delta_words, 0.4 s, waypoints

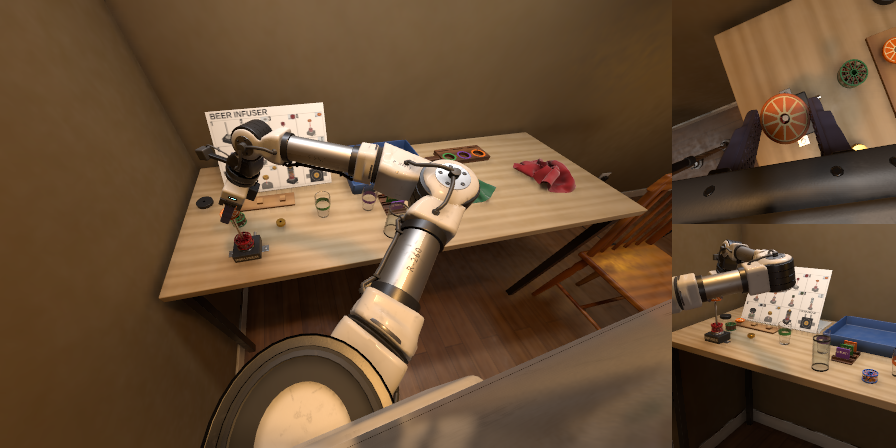R -277 414 406, -52 85 -3, -4 0 100, 48. Camera 599, 0 75 66, 100 0 0

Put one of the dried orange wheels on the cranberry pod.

R down 48 tipaway 0 close 3
